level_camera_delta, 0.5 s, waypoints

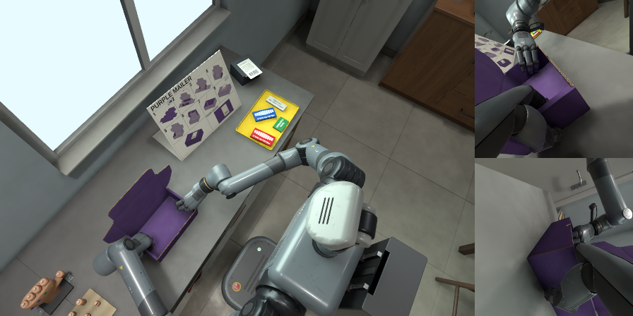R -144 1211 374, -55 82 13, -49 -20 -85, 5, tips 17 35 123, 24 56 124, 6 58 124, -14 59 121. L -277 1212 184, -4 100 -7, -56 -8 -82, 4, tips 17 -39 122, 25 -58 124, 6 -59 124, -14 -59 121. Camera 1232, 6 90 44, 100 -6 0

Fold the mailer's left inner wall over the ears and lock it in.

R503519503505499503495t501514495i499493498m500499499r500497499 L498499500523500484496t504472486i499515494m500509496r500504499
